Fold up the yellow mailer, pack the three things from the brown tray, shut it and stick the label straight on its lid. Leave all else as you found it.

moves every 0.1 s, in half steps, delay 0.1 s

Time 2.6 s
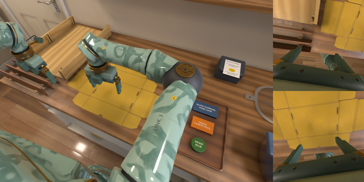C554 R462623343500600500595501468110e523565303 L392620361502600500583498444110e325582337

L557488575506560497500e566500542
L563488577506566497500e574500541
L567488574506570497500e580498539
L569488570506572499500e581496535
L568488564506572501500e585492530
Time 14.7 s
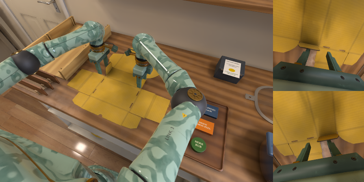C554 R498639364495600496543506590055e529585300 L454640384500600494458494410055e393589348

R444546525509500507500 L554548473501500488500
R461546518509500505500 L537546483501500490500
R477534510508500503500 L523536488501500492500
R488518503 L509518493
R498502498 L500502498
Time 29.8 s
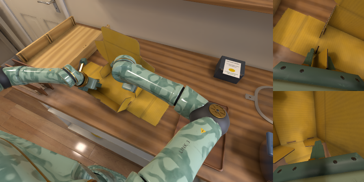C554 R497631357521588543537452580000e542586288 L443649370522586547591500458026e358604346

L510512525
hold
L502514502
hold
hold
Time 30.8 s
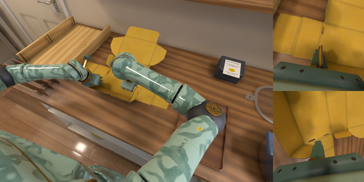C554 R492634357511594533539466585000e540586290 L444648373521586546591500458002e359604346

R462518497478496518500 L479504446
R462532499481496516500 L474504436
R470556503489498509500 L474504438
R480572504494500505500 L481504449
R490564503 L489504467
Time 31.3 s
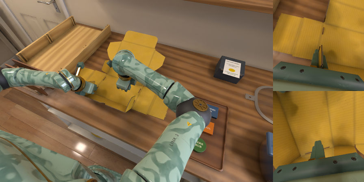C554 R484645357500598519540483590000e534592294 L439648359522586547591500458002e355605345

R498542500 L495504484498500500534
R500520498
hold
hold
hold
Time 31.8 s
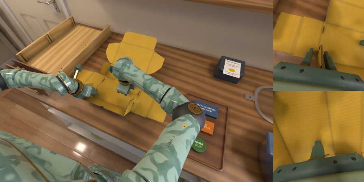C554 R484650357500598520540482590000e533595294 L438649357522586546591500458036e355605344

hold
R500510498 L505498508508500497500
R500512498 L510496517515500493500
L515496529510500495500
L518498541498500500500
L522504548492500503500
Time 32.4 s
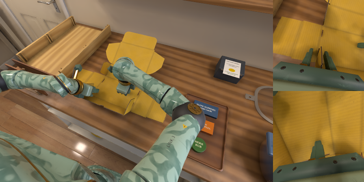C554 R484650357500598520540482590000e533595294 L440647361524583551591500458036e356605345

L523510554492500505488
L523520552494500503500
L520524546496500502472
L513520529
hold
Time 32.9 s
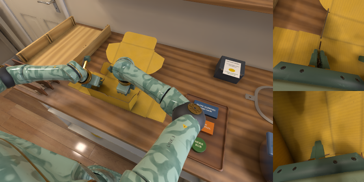C554 R484650357500598520540482590000e533595294 L445649372521587544590499457003e361604346

hold
R502506502
R517472514502500496500
R537432531507502491500
R548408542511504489500
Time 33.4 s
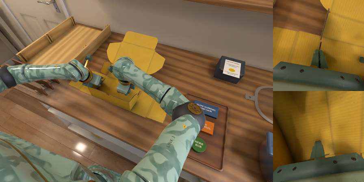C554 R486646359502598521540480590000e534591294 L445649373521587544590500457002e361604346

R555410547511504489500
R564432560509504489500
R571454572509502489500
R567474570509502489500
R559492557507502491500
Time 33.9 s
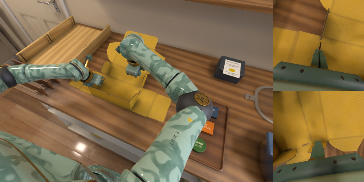C554 R502628374512595529540468586000e533583297 L446649373521587544590500457002e362604346

R543520530
R525542506
R512536495
hold
hold
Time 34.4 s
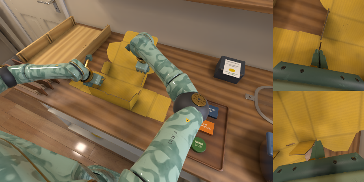C554 R510633378514594531539465585000e533586296 L446649373521587544590500457002e362604346

hold
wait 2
R500502504
R502504504
hold
hold
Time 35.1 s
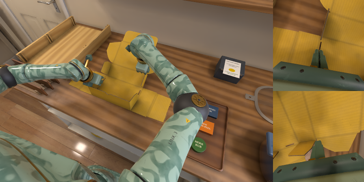C554 R510633379515594532540465585000e533587296 L446649373521587544590500457002e362604346

R500500502
hold
R498498496 L500512502504498498528
R493496487498500500500
R490492477
R485488469500500500500
R482486461504500498500
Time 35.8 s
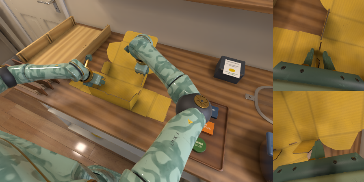C554 R508631374515594531540465585000e535586295 L446649373521587544591499458030e361604346

R478492454506500497500
R475500450510500495500
R475512448512500495500
R476520452512500495500
R480528458506500497500
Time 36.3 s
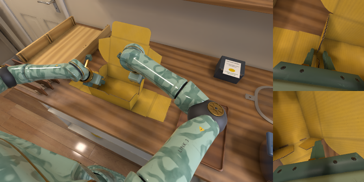C554 R502629362520589542538454580000e542585288 L446649373521587545591499458030e361604346

R485528471 L500514502502500500492
R495524488498500500500
hold
hold
L500512504504500500478
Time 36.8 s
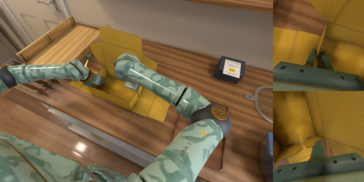C554 R500631358521588543537453580000e543586287 L446649373521587544591499458022e362604346

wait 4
L500512504504498498500
hold
hold
L500512504504500498511
hold
hold
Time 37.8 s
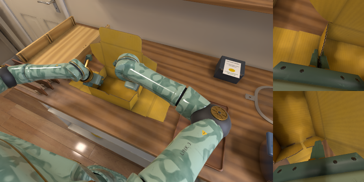C554 R500631358520588543537453580000e543586287 L445649373521587544591500458014e362604346

R500518502
R500520500 L500512502504498500486
R500518500
hold
hold
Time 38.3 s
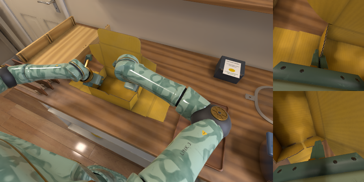C554 R500631357521588543537453580000e543586287 L445649373521587545591500458003e362604346

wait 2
R501492488498506504500 L502508500
R505472471497516508500 L502502498
R520470456493538517500
R537484448490556523500 L500500498
R547496445488566527500
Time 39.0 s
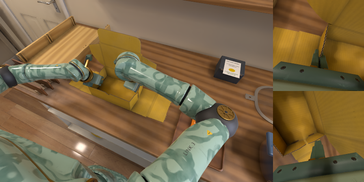C554 R502627351520591536555459572000e547581283 L446649373521587545591500458003e362604346

R549498445488568527500
R549498445488570527500
R551502447488570527500
R556514453488570527500
R560528458488568527500
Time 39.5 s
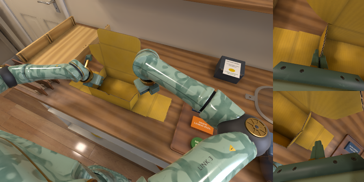C554 R515627337513598517594483528000e555576271 L446649373521587545591500458003e362604346

R569544466488568527500 L500496500
R574554469490566527500 L500490500
R572558473490564525500 L500484500
R562558478492556523500 L500484498
R539564486495536514500
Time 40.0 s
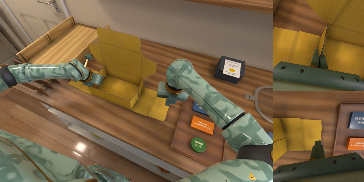C554 R533639329495600505595506470000e560581257 L446647373521586546591500458003e362603347

R516564495499516506500 L500496500
R502542498 L500498500
R500514500500502500500 L500498500500500498500
hold
hold
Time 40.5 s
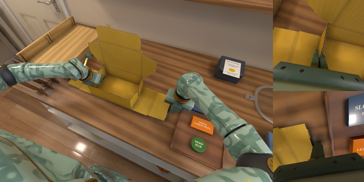C554 R537650328490599504590510458000e560585256 L446646373521586546591500458003e362603347

hold
hold
R498498498
R498498496
hold
hold
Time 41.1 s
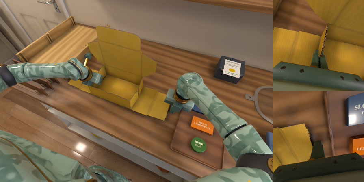C554 R537650328490599504590510458000e560585256 L446646373521586546591500458003e362603347

hold
R489500509 L500498498
R479500516502498500500
R481488516 L500502498
R489474507 L500508500
R488456503 L502514498
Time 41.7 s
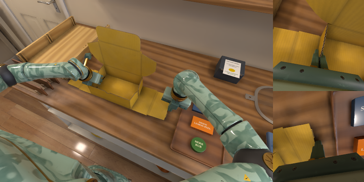C554 R534648330491599504591510459000e559584259 L445647374521586546591500458003e361603347

R484446503 L502518496e500502498
R475434510
R463424515 L500506498
R448418523
R436420528
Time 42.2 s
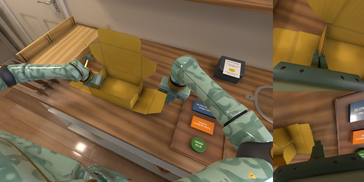C554 R527630333491599505591511459000e558577263 L446649373521587545591500458003e361603347

R436438528
R444458525
R450470523
R450472523500500500515
R436478528
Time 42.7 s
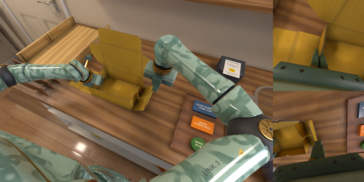C554 R512619340491599504591510459006e553570275 L446648373521586546591500458003e361603347

R427488533500500502534
R427502533503500508500
R436514530507500513520
R448530525510500517500
R458542520510500517512
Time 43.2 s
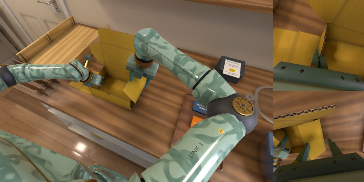C554 R495620348483598508589519459060e546572284 L446648373521586546591500458003e361603347

R471554513508498517500
R481558508505498514500
R488560503502500504500
R490558503499500494491
R496552502500500482500 L500506500
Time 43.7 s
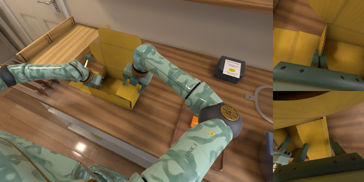C554 R489634350476596511588526460067e545582285 L446648373521586546591500458003e361603347

R504544500503502472485
R510536497509502467500
R512536499511502469490
R522532498513502471500
R524532498514502475487
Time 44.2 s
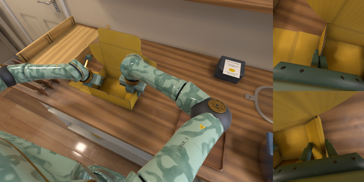C554 R492644350503598519591505460043e542583289 L445648373521586546591500458003e361603347

R526518496516502480500
R522504498517502486489
R522502498517502488500
R520500500517500488490
R514498503519500488490
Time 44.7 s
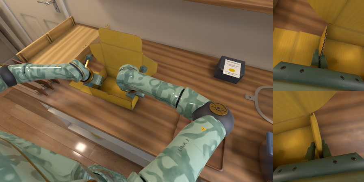C554 R496645349513593534591502459018e544584286 L446648373520587546591500459003e362603347

R509496505519502488491
R504496504511502491500
R500494502504500496497
hold
hold
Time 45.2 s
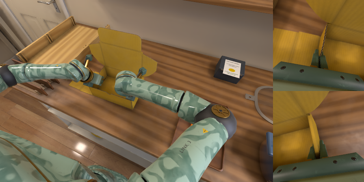C554 R497644350518589541591500459009e545584285 L446648373521587545591500459003e362603347

R500498502
hold
R500500502
R500510502502502500500
R500520500
R500528500
R500534498
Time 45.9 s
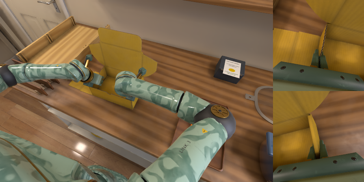C554 R497645350518589542591500460009e545585285 L446648373520587546591500459003e362603347

R500536498
R500534498498502500490
hold
R500530500
hold
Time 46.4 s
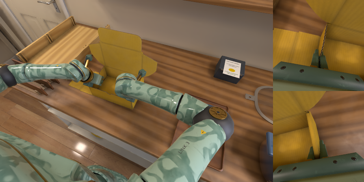C554 R497647350518589542592500460009e544586285 L446648373520587546591500459003e362603347

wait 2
R500514498 L500500498500504498527
R500500498 L501490494500504498540
R498496498 L502458480502502498533
L501420466502500498514
L495392462
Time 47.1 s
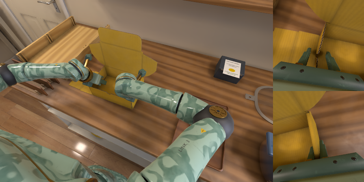C554 R496647350519589542591500459009e544586286 L446643371521586546591500458056e362599348

R500498498 L485390471496500500480
R502490500 L461432495475502508500
R508482497 L438480520451504515464
R521482490 L421518539443502513500
R537486483 L414538548449502511490
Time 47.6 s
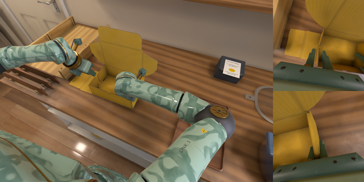C554 R498644350519589542591500459009e546584284 L437626369517595525590496457019e355587350

R550488475 L414554550463502507500
R552488475 L418564552476502506493
R533494483 L428566547484500505500
R511498493 L441564538488500505500
L466564523492500503500
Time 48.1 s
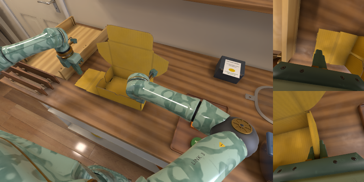C554 R508642345519589542591500459009e552583275 L416641382511599498590489458000e347593347

L489560509e505538491
L500536500
hold
hold
L500500498
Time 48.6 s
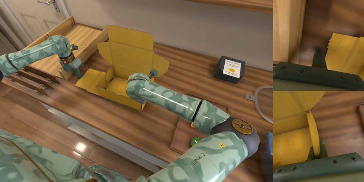C554 R508642345519589541591500459009e552583276 L413651384510599496590489459000e348598345

L502500498
L514500497500498500500
L526496494500496502500
R500506500 L521484492
R500514500 L512472495
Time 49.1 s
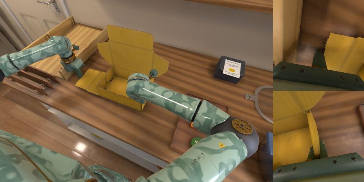C554 R508642345519589541591499459009e552583276 L417651383509600496591490460000e350598346

R498520498 L509458493
R498522498 L515446491
R498514500 L525434488
R498506500 L537424483
L550418475
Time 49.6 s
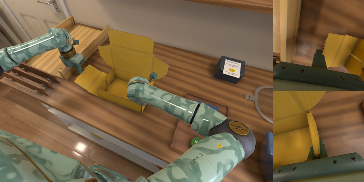C554 R508647345519589542591500459009e552586275 L421638381509600497591490460000e353590349

L562418470
L564438470
L556460473
L550472475498500498500
L552474475498500498515
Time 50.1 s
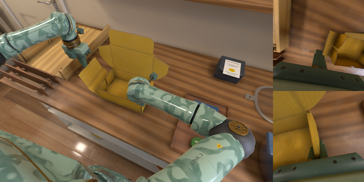C554 R508647345519589542591500459009e552586275 L435622375509600496591491460000e364580352

L564478470
L573486467500500498526e562494500
L571500467497500492500e552512497
L564514470495500486520e538526497
L552530475492500483500
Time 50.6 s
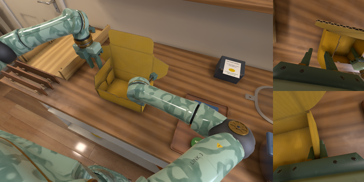C554 R508647345519589542591500459009e552586275 L452619368512599494591487461055e377580352

L544540480492500481512
L531550487494500482500
L519556490495500486500
L511558493499500494500
L510558495504500504491
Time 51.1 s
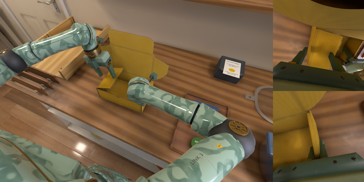C554 R508647345519589542591500459009e552586275 L461631364526596489588472462072e378592351

L504550498513500513500
L498542500524500516487
L492538505530498515500
L493538507531498513491
L485536513531496511500
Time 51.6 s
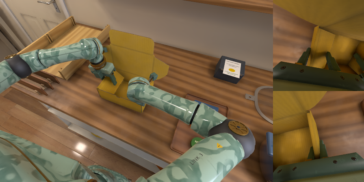C554 R508647345519589541591500459009e552586275 L460642364515599506591489459045e381594350

R498498500 L481534516529496507490
L479518516526498502487
L483502514522498496486
L483498514520498494500
L487498513520498494490
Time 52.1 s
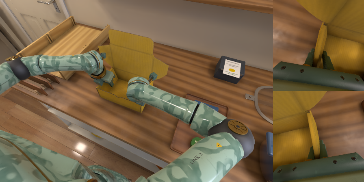C554 R507647345519589541591500459009e551586276 L458647367514595528592499460024e377597349

L491496513522500494490e484514495
L497494508522500494491
L499492506516498497500
hold
L500494504
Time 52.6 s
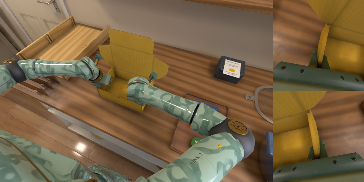C554 R508647345519589542591500459009e552586275 L457646368518589541591500460010e374599349

hold
L498496502
hold
L498498500
L498508502
R500502498 L498518502
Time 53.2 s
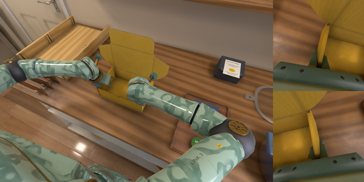C554 R508647345519589542591500458009e551586275 L457646368518589541591500459010e374599349

R500506498 L498526502
R498510498 L496532500
R500514498 L496532500
R498520498 L496532502
R500522498 L496532502
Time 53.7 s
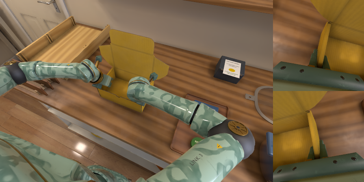C554 R508647345519589541591500458009e551586276 L457648368519589541591499459010e374600348

hold
hold
hold
R500522500500498500510 L498528504504498500504
R500522500500498500505
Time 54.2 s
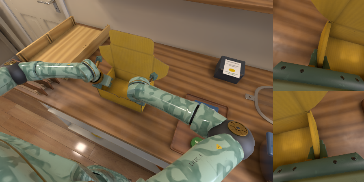C554 R508647345518589541591500458019e551586276 L457648368518590540591499459013e374601348

R500520500
hold
R502516500504500498516 L498524504506498499516
R502504500 L500510502
R498484498506500495527 L502490498506500497520
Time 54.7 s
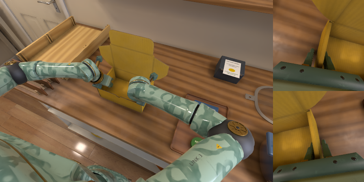C554 R508647345518590539591500459030e551586276 L457649368517590539592500460030e375600348

R487450489 L505454484506500497500
R476416480506500497506e504450504 L503418468506500497506
R475392472502500500500 L496392460
R489390471498496498500 L483388469500500500481
R535424469490472497500 L451416494490500505500
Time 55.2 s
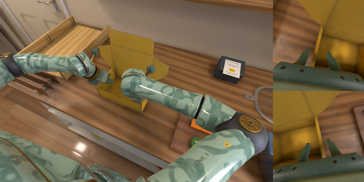C554 R504627340518589542592500460056e553574275 L456629362519589542592500460038e375588351

R583468468481446494506 L415450520481500510481
R610496470477432492500 L398472531475500512500
R614504476477430492504 L395474536473500513481
R613512482477430492500 L391476536473500513500
R615520485477428492505 L399476533475500510500
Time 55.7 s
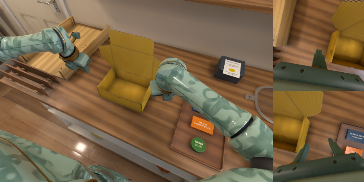C554 R530624333504595530598491516066e562575252 L431619369510597523592500460000e355579351

R616526489479428490500 L436484520e457490490
R616530491479430490505 L475492508492500503500e488500497
R616530493477430490500
R616528493477430490504 L500500500
R614528494477428490500
